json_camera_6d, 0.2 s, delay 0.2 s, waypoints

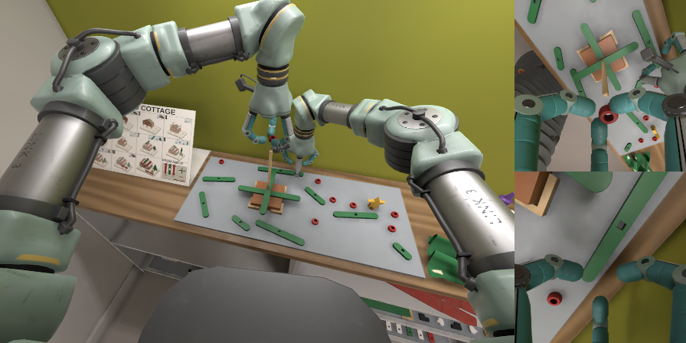R 141 -15 743, 1 66 75, 19 -74 65, 39, tips 0 -28 133, 23 14 132, -24 14 132. L 29 -73 514, 0 69 72, 23 -70 68, 18, tips 0 19 132, 12 -7 131, -15 -10 132. Base. Camera 566, 0 -69 -72
{"right": {"position": [0.141, -0.015, 0.743], "rotation": [-0.982, -0.135, 0.135, 0.191, -0.736, 0.650], "gripper": 0.039, "thumb": [0.000, -0.028, 0.133], "index": [0.023, 0.014, 0.132], "middle": [-0.024, 0.014, 0.132]}, "left": {"position": [0.029, -0.073, 0.514], "rotation": [-0.974, -0.165, 0.153, 0.225, -0.702, 0.676], "gripper": 0.018, "thumb": [0.000, 0.019, 0.132], "index": [0.012, -0.007, 0.131], "middle": [-0.015, -0.010, 0.132]}, "base": [0.000, 0.000, 0.000]}

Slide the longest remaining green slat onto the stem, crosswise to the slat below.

{"right": {"position": [0.140, -0.015, 0.743], "rotation": [-0.981, -0.139, 0.133, 0.193, -0.738, 0.647], "gripper": 0.038, "thumb": [0.000, -0.028, 0.132], "index": [0.024, 0.014, 0.132], "middle": [-0.023, 0.014, 0.132]}, "left": {"position": [0.032, -0.070, 0.520], "rotation": [-0.973, -0.167, 0.158, 0.231, -0.701, 0.675], "gripper": 0.014, "thumb": [0.000, 0.017, 0.132], "index": [0.012, -0.007, 0.131], "middle": [-0.013, -0.006, 0.131]}, "base": [0.000, 0.000, -0.001]}
